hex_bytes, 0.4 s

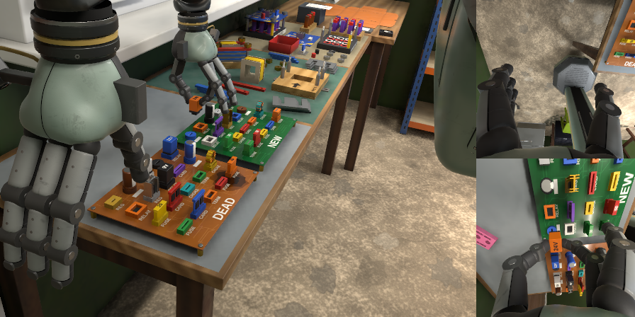R -61 378 887, 7 100 -3, 92 -7 -38, 13, tips 0 -16 144, 23 78 144, 0 14 146, -23 77 145. L -111 255 327, 0 100 0, 36 0 93, 126, tips 0 76 145, 23 -74 147, 0 -74 147, -23 -74 147. Base. Camera 471, 4 51 86, 100 -8 0

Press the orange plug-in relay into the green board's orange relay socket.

9947AB9AB800800800FFF8008008008008008008008008008008008007FE8047FE800800800000800800800800800800800800800800800800800800800
